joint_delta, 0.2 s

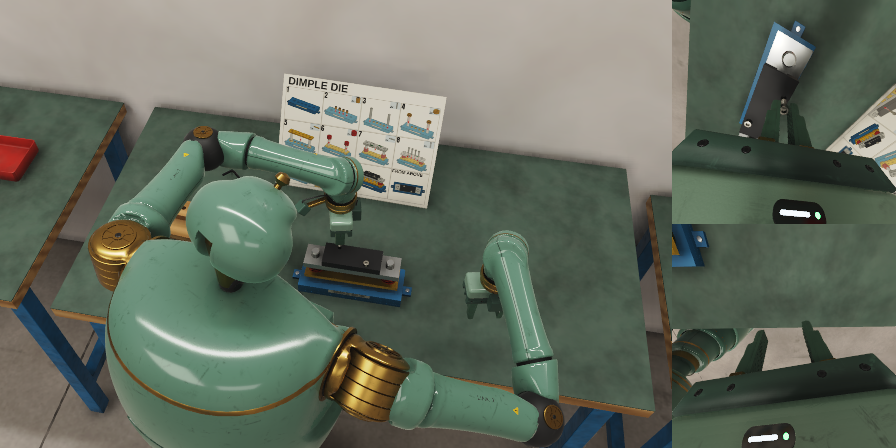R joints 41 57 -29 115 126 -143 -115, 405 -342 171, 0 0 -100, 51 -86 0, 49. L joints 88 15 -91 95 117 -107 54, 437 19 163, 0 0 -100, 86 51 0, 12. Torso joints 391. Base. Camera -340 -391 1352, 54 29 -79, 48 -88 0

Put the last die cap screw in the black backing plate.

L529497464497508542764489 B500500500
